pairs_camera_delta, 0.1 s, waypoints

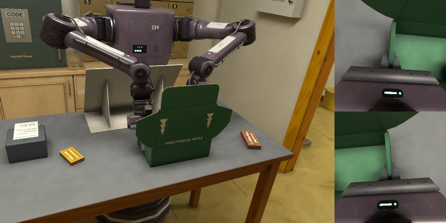R -80 130 966, 7 99 10, -92 10 -39, 8. L 131 106 1053, 7 99 10, -92 11 -38, 8. Base. Camera 593, 8 -89 -44

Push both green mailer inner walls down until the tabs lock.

R: position x=+4 y=+4 z=-3 rotation rx=+0.4 ry=-0.2 rz=-0.5 grip=-7 | L: position x=+2 y=+4 z=-4 rotation rx=-0.1 ry=+0.0 rz=+0.9 grip=-8 | base forward=+0 left=+0 turn_left=+0.0
